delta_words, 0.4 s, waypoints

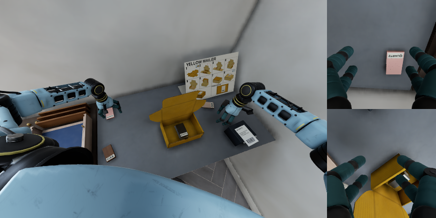R 330 590 324, -19 98 -6, -36 -13 -93, 48, tips 19 -32 131, 19 32 131, -19 32 131, -19 -32 131. L -326 632 390, 1 100 -1, -93 1 -36, 87, tips 19 52 131, 19 -52 131, -19 -51 131, -19 51 131. Base. Camera 1549, 0 84 54, 100 0 0

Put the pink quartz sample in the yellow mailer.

R right 0 tipaway 0 open 1i500500500m500500500r500500500 L left 63 down 1 away 51 tipleft 1 open 1t500500500i500500500m500500500r500501500 B500500500
